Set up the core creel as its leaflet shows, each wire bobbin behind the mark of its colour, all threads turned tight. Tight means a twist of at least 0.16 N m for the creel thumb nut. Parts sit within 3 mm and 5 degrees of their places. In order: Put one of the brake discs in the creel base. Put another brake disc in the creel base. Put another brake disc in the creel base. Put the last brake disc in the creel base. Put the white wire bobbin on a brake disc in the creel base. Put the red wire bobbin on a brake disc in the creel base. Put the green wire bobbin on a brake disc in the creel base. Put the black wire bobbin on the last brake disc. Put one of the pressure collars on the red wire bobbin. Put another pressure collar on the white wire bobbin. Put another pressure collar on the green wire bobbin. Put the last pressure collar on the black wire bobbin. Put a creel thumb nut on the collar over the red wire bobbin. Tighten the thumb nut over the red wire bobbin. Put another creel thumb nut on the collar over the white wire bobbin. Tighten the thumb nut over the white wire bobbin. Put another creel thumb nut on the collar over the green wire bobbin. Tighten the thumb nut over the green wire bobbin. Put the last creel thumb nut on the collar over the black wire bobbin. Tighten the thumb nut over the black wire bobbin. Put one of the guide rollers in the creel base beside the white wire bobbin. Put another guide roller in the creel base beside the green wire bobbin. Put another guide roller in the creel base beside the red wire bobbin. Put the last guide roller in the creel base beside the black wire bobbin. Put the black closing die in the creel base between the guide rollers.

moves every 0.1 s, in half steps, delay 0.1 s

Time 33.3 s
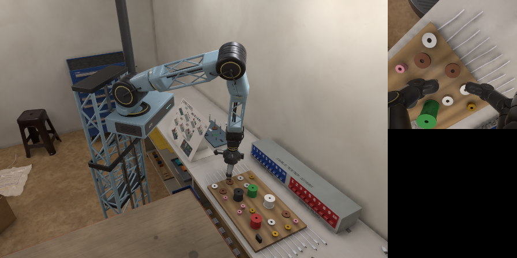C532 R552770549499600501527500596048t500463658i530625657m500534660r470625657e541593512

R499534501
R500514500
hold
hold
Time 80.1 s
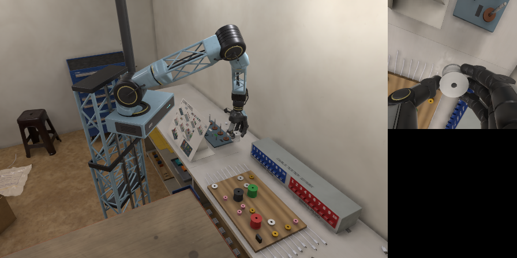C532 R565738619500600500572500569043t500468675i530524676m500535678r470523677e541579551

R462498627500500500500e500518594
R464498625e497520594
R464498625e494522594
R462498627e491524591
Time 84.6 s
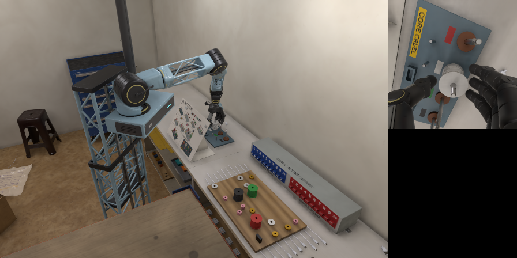C532 R540771703500600500572500569067t500455676i530542678m500545678r470542678e530623618

Rm500498499
Rm500498500
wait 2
R499488499t500498500i500503500m500502500r500502500
R499472499m500502500
R501448499
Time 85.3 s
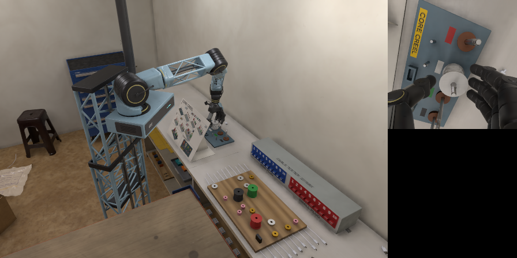C532 R540768703500600501572499569067t500454676i530544678m500544678r470544678e530621618

R503432497e506454484
R503430487e511450472
R507440468
R515452438499500501500
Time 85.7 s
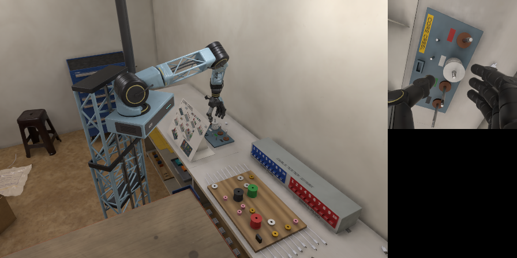C532 R541755700501600501572499569068t500453675i530545678m500545678r470545678e532610613

R524466406
R531478381
R533486369e531454407
R534494365e531462402
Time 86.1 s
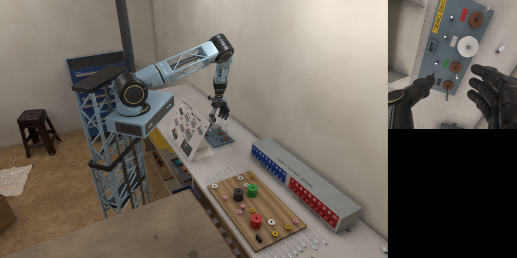C532 R546750678501600500572499569068t500453675i530545678m500545678r470545678e537598597

R533498366e526466408
R533500366e519466412
R530500366e516470410
R529500365e513472407
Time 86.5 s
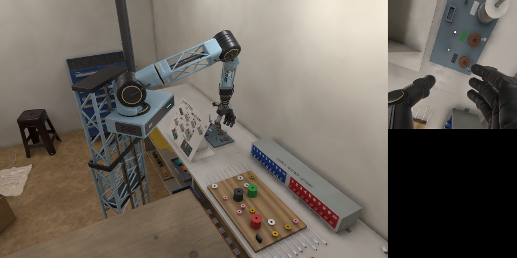C532 R554749646500600500572499569068t500453675i530545678m500545678r470545678e541590578

R529498365e509472409
R527500364e506474406
R526500365e503478406
R524500364500498500500e500480404
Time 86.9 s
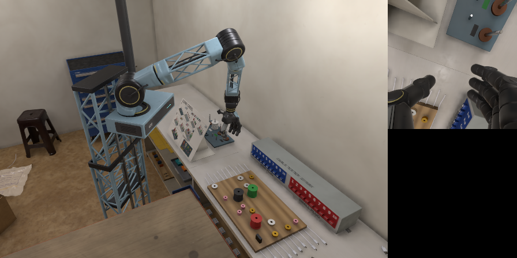C532 R559750621500600500572500569068t500453675i530545678m500545678r470545678e543585558

R523498365e496480405
R522500364e493484406
R520500363e489488404
R522500364e486490402
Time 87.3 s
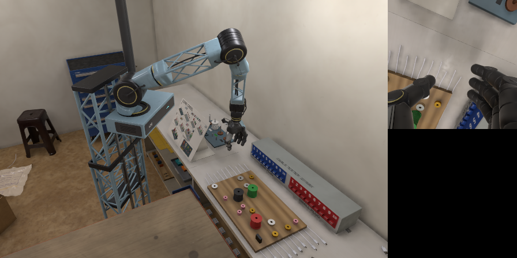C532 R564749593500600500571499570068t500453675i530545678m500545678r470545678e541581538

R519500364e481492401
R519500364e478494401
R517500363e474496400
R516500364e470500398
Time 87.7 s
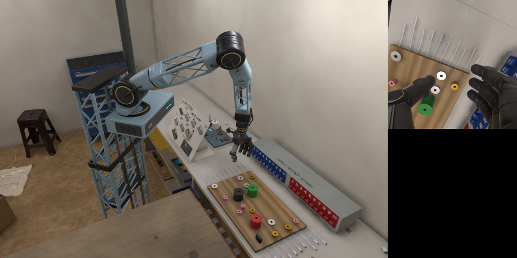C532 R568749564500600500571500570068t500453675i530545678m500545678r470545678e537579517

R514500363i500499500e465502397
R514500363e461504399
R514500363e457506401
R512500363e453510405
